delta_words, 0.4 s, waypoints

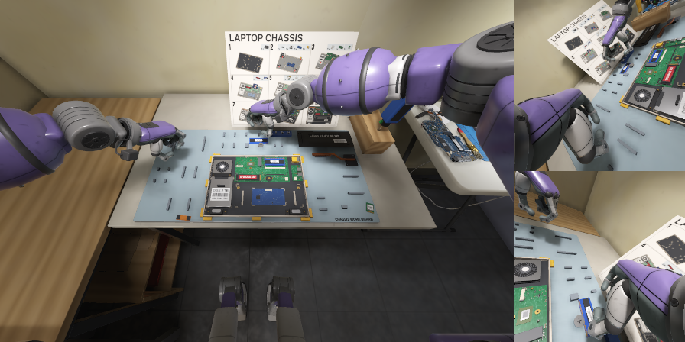R 2 451 424, -14 99 -6, -75 -7 66, 21, tips 16 21 106, 17 71 107, 6 44 74, -10 40 66. L -250 428 313, 0 100 0, -50 0 -87, 5, tips 18 -32 106, 18 -62 108, 7 -43 74, -10 -40 66. Base. Head 0 60. Camera 511, 0 87 50, 100 0 0

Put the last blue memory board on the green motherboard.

R left 4 down 4 near 3 tipnear 2 cw 14 tipright 1 open 1t501499500i500502501m500499500r500500500 L right 0 close 1t500500500i500500500m500500500r500501499 B500500500 E500500
